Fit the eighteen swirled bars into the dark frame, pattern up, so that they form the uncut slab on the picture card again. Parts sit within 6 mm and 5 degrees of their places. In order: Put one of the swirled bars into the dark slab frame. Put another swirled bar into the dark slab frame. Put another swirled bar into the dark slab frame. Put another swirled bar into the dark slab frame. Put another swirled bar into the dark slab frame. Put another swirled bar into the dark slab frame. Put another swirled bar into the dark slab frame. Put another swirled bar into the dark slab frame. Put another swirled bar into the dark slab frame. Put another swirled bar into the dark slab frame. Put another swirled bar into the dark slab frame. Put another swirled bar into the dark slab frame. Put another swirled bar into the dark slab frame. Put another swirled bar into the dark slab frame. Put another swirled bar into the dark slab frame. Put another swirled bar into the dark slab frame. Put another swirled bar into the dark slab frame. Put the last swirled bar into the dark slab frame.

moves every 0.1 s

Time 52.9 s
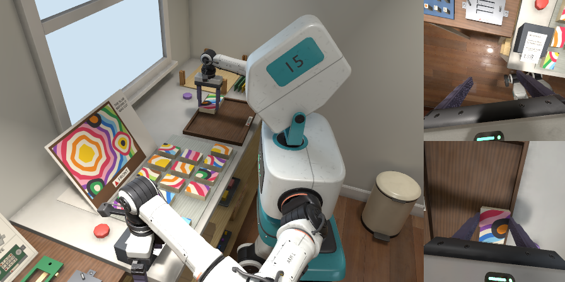C538 R495724619500600500405500531081e562664585 L464687369500600500506500600128e521639324

R499507502
R499504502
R499502501
R499501500500500500513
hold
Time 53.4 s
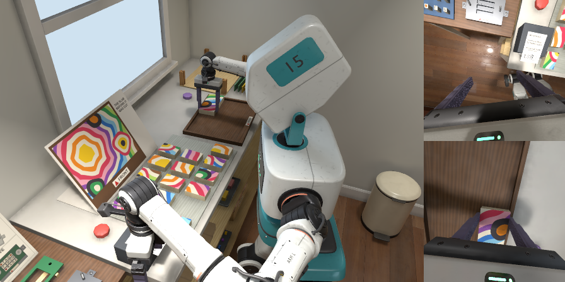C538 R495727619500600500405500532081e561664585 L464687369500600500506500600128e521639324

R500500500
hold
hold
hold
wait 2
R500495500
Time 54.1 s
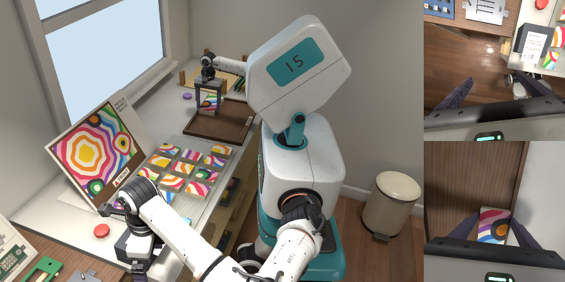C538 R495727619500600500405500532094e561664585 L464687369500600500506500600128e521639324

R500490500
R499486498
R498484493
R496485483
R493488473
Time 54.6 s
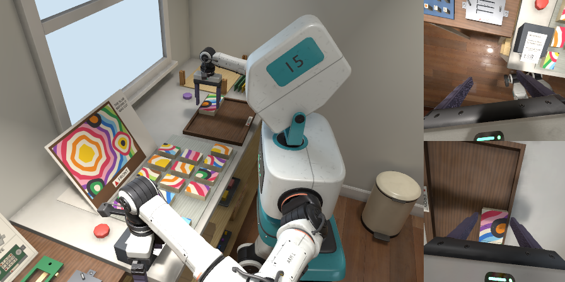C538 R494719616500600500405500531094e562663585 L464687369500600500506500600128e521639324

R490493461500501500500
R488498451
R487500445500501500500
R485500441
R485500438499501500500
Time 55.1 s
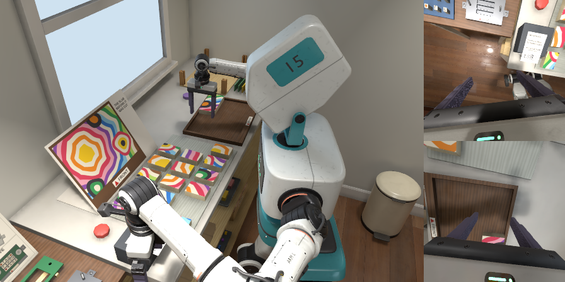C538 R487717589499600501406499533094e561663585 L464687369500600500506500600128e521639324

R485500438499502500500
R484500438e476489496
R484501438499501500500
R485500438499501500500
R485501438498501499500
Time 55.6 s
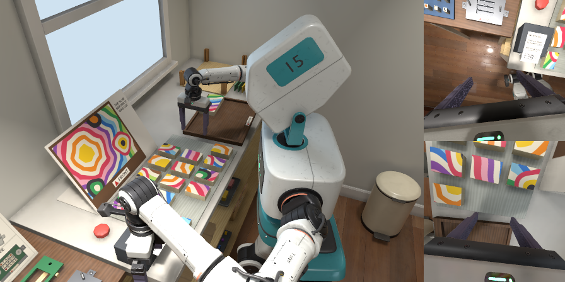C538 R479717555500600502407499535094e548658583 L464687369500600500506500600128e521639324

R484500438498501500500e461487487
R484500438499501500500e460486484
R485500439500501500500e459485480
R485500439499502500500
R484500439
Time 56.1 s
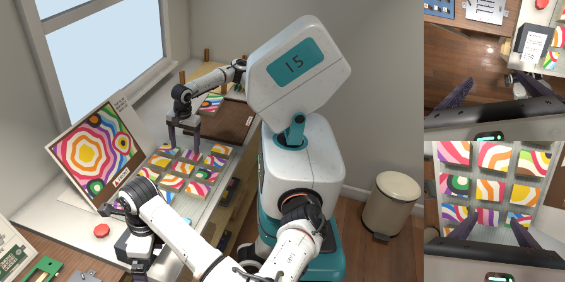C538 R471717521501600501408500538094e525651572 L464687369500600500506500600128e521639324

R484500439499501501500
R486501444
R488502450
R490503459499501500500e476495472
R491503468
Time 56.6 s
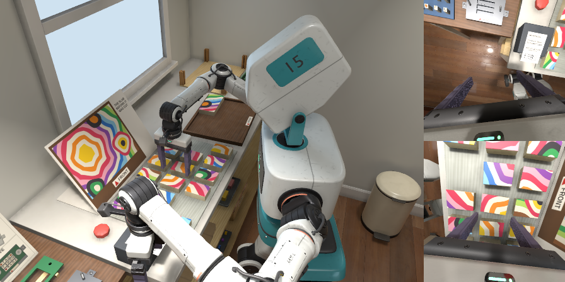C538 R465718492501600501408500540094e506648554 L464687369500600500506500600128e521639324

R494503478
R497503487
R498502494
hold
hold
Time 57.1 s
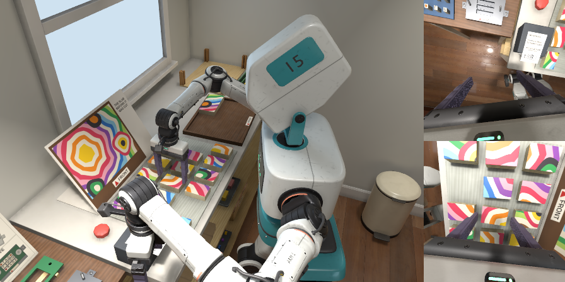C538 R463719485500600500408500540094e502648549 L464687369500600500506500600128e521639324

hold
R500506501500501501500
R500512501
R500513500
R500511500
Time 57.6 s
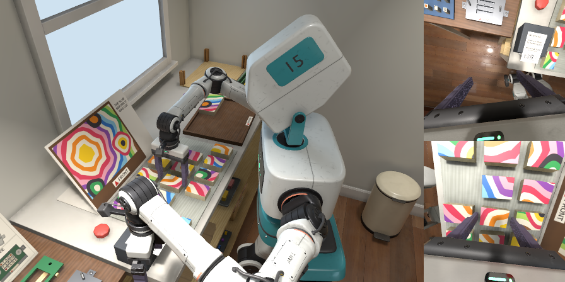C538 R463724486500600500409499541094e502649549 L464687369500600500506500600128e521639324

R500509500
R500506500499500500460
R500503500499500500460
R500501500500500500460
R500500500500500500460
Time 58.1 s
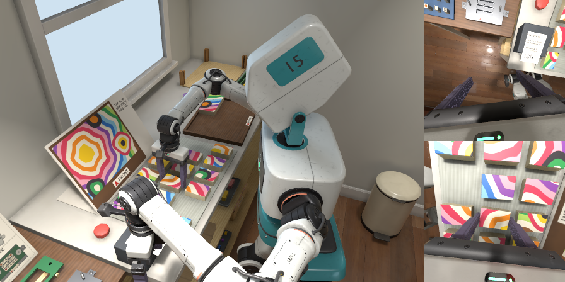C538 R463726486500600500409500541081e502651550 L464687369500600500506500600128e521639324

R500500500500500500490
R500500500500500500490
R500500500500500500490
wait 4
R500494500
R500488500
R500480502
R502476506500501500500
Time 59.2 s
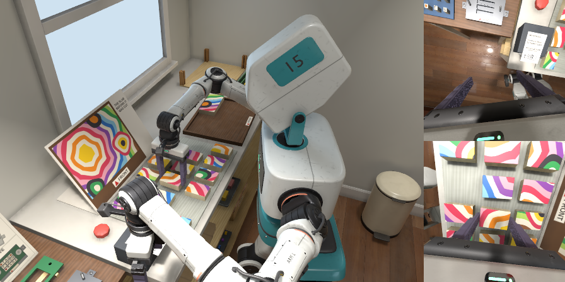C538 R463721486500600499409500541081e503649550 L464687369500600500506500600128e521639324

R504479515501506500500
R506485525501512500500
R508492535500521500500e522495524
R510497543500529500500
R513499549500536499500
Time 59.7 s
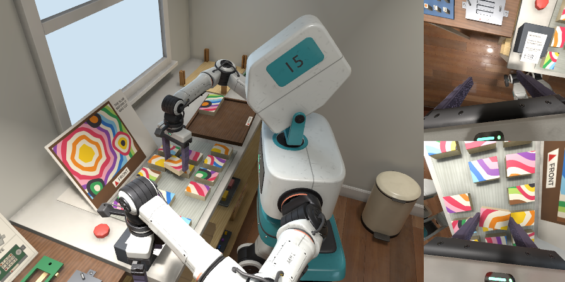C538 R466715501499600500426499567081e513646561 L464687369500600500506500600128e521639324

R514500553500541499500
R513500555500543500500
R513500555501543500500
R514500554501543499500e537507521
R513500554500543499500e537507518
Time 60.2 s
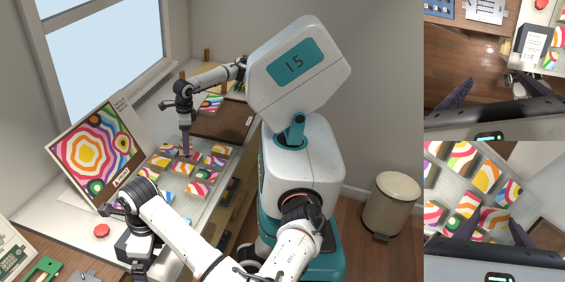C538 R473715531500600500497500600081e534651577 L464687369500600500506500600128e521639324

R513499554500543499500
R513499554501543500500
R513500554501543500500
R513500554501543499500
R513500554501543499500
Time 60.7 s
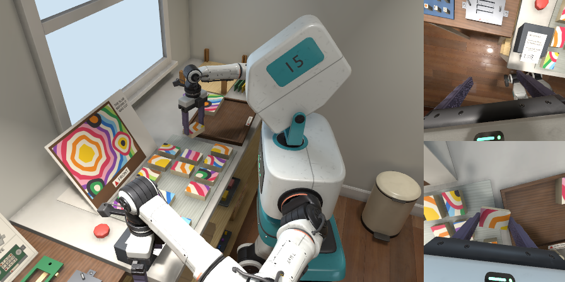C538 R480715561500600499572501570081e551657584 L464687369500600500506500600128e521639324

R513499554501542500500
R513499554501542500500
R513500554501542500500
R512501550501539500500
R511501544501533500500
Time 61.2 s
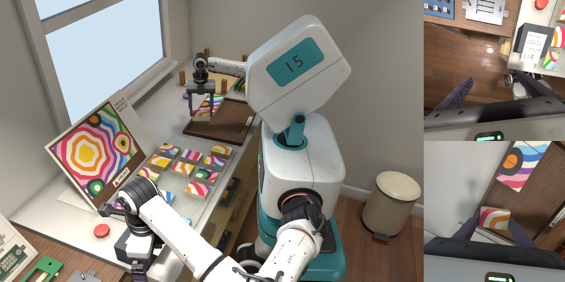C538 R487715590500600499600500497081e561662585 L464687369500600500506500600128e521639324

R508501536501525500500
R506501529501517500500
R504502520501509500500
R502502511500504500500
R501501505
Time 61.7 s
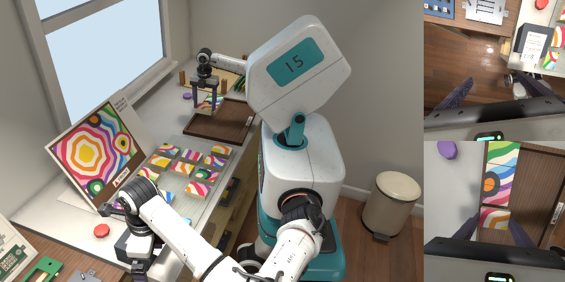C538 R490716604500600499595500468081e562663585 L464687369500600500506500600128e521639324

hold
R500499500
hold
R500500500
R500506500
R500513500501501499500
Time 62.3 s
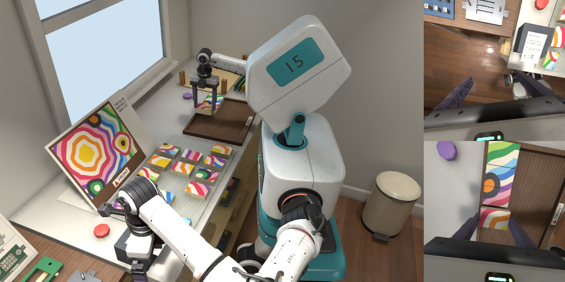C538 R490717605500600499595500469081e562663585 L464687369500600500506500600128e521639324

R500516500
R499515500500500500500
R500513501
R500510501
R499507501
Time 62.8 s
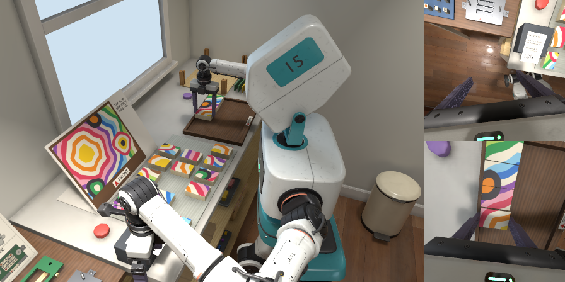C538 R490725605501600500595500468081e562664585 L464687369500600500506500600128e521639324

R499504502
R499502501
R500502500500500500513
R500501500
hold
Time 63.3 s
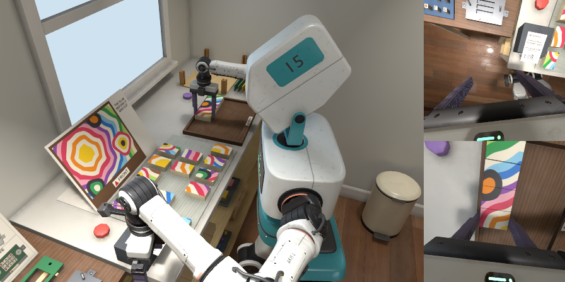C538 R490726606500600500595500468081e562664585 L464687369500600500506500600128e521639324

hold
hold
hold
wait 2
R500495500
R500490500
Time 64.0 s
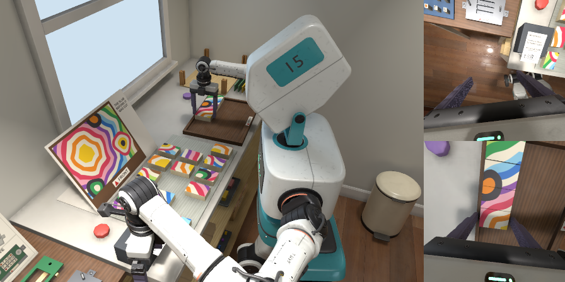C538 R490726606500600500595500468094e562664585 L464687369500600500506500600128e521639324

R499486498
R499484495500499500500
R497485488500494500500
R495488479500488500500
R494493470500479500500
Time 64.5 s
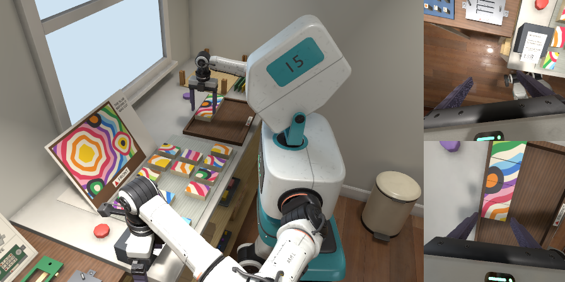C538 R489718600500600500597500477094e561663585 L464687369500600500506500600128e521639324

R493497464500470500500
R492500459500463500500
R490500455499458500500
R490500454499456500500
R491500454499456500500
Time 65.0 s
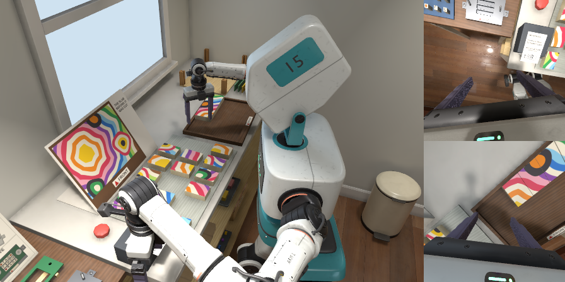C538 R484717578500600501589500546094e558662585 L464687369500600500506500600128e521639324

R491500454499456500500
R491500454499456499500e483491497
R491500455500457500500e480490496
R490500455499457500500e478491495
R491501454499456499500e474492493
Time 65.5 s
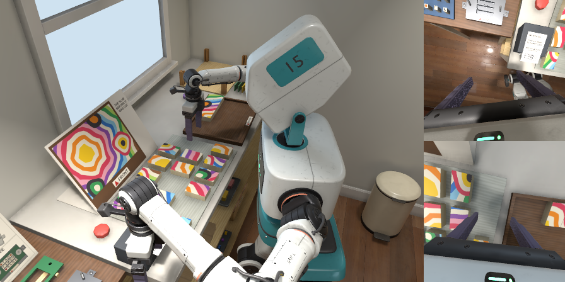C538 R480717552500600501525499597094e548658583 L464687369500600500506500600128e521639324

R490500454499456500500e472491491
R490499454499456500500
R491500455499456500500
R491501454499457500500
R491500455499458500500
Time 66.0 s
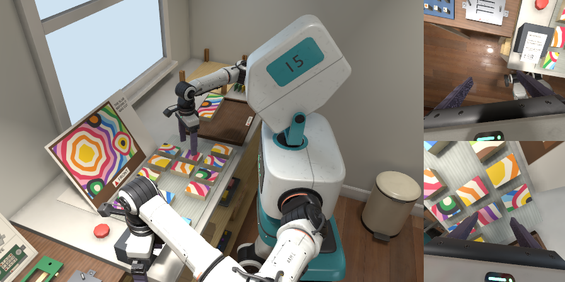C538 R475718527501600500444500583094e531654576 L464687369500600500506500600128e521639324

R491500458499461500500e471492482
R492501463499466500500
R494502470500474500500
R495504476500482501500
R496504483499490501500
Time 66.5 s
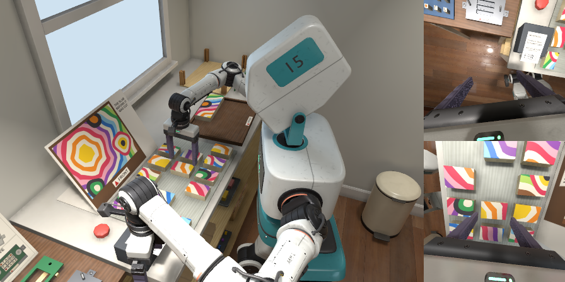C538 R471718508500600501408500539094e517651567 L464687369500600500506500600128e521639324

R498503490499496500500
R499502496
hold
R500500500500500500500
hold
R500501500
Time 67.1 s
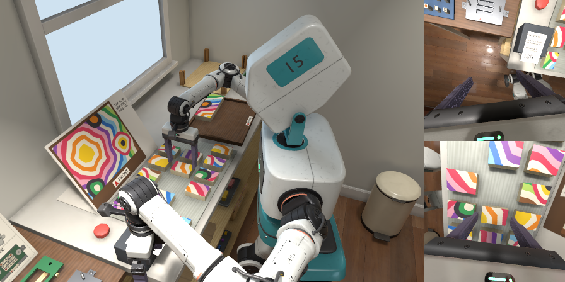C538 R471719505500600500407500536094e516652565 L464687369500600500506500600128e521639324

R500506500
R500512500
R500513500
R501511500
R501508500
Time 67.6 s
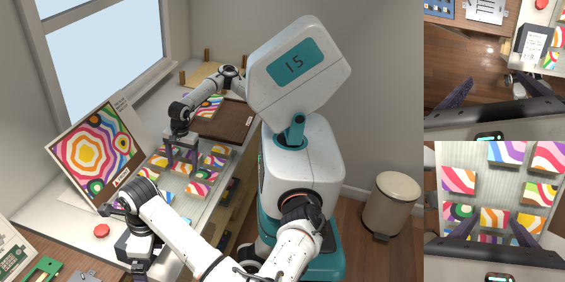C538 R471725505500600500407500536094e515654566 L464687369500600500506500600128e521639324

R500506500499500501460
R499504500499500501460
R500501500500500500460
R500500500500500500460
R500500500500500500490
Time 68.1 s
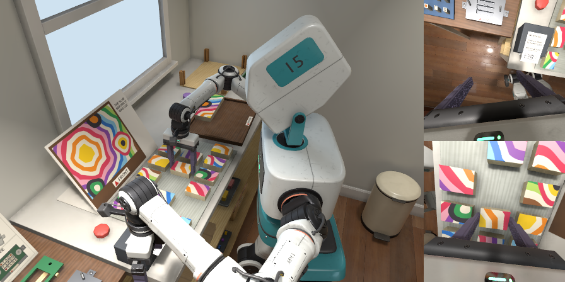C538 R471726505500600500407500536081e516655566 L464687369500600500506500600128e521639324

R500500500500500500490
R500500500500500500490
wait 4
R500494500
R500487500
R500480502
R501477506
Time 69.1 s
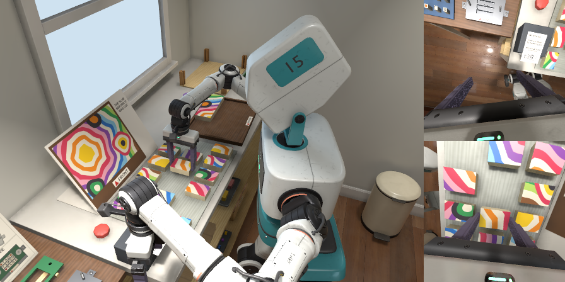C538 R471721506499600499407500536081e516653566 L464687369500600500506500600128e521639324

R503479515
R505485525
R507492536500499499500e525499517
R509497545501499499500
R510499552
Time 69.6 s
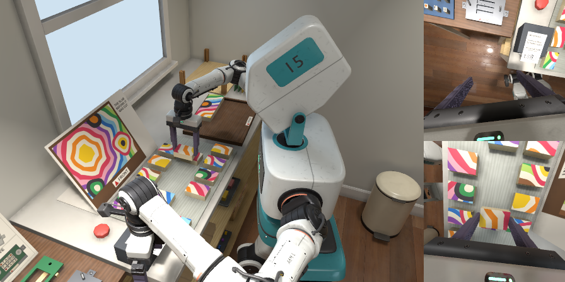C538 R474715522500600499406500535081e528652574 L464687369500600500506500600128e521639324

R510500555501499500500
R510500556
R511500556
R511500556
R511500556501499499500
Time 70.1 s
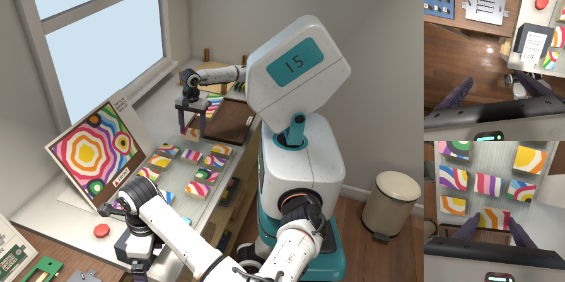C538 R479715552500600500406500534081e547659583 L464687369500600500506500600128e521639324

R511500556
R510499555501499500500
R510500551
R509501546
R507501538
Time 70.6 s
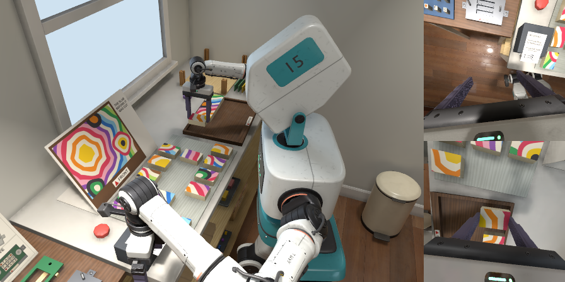C538 R484715581500600500405500532081e558662585 L464687369500600500506500600128e521639324

R505501530501499500500
R503502520
R502502512
R501501506
hold
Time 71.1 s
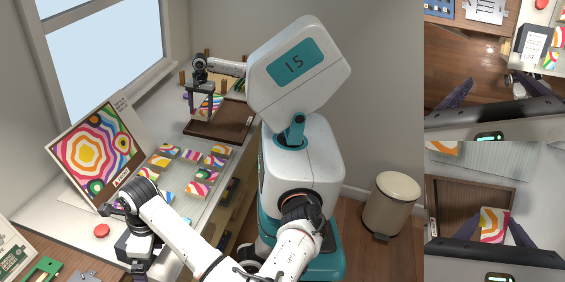C538 R486716591500600500405500531081e560663585 L464687369500600500506500600128e521639324

hold
hold
R499506500
R499513500
R500517500
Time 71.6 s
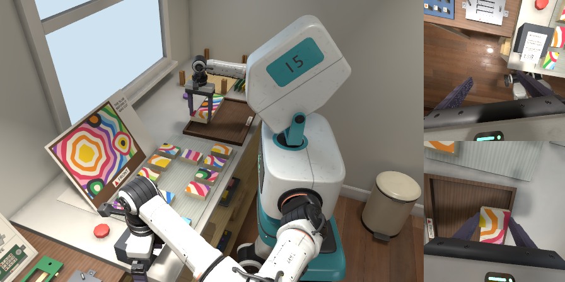C538 R486720591500600501405500531081e560663585 L464687369500600500506500600128e521639324

R500516500
R500512501
R500510501
R499507502
R499504502
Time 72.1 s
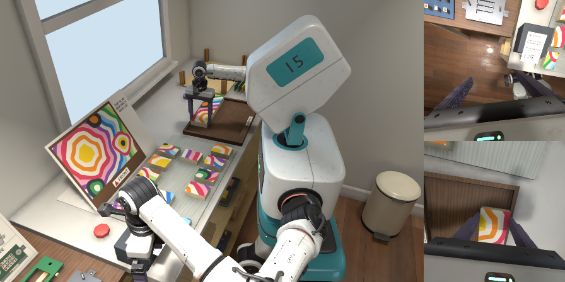C538 R486726592500600501405500532081e560664585 L464687369500600500506500600128e521639324

R499502501
R499502500500501500513
hold
hold
hold
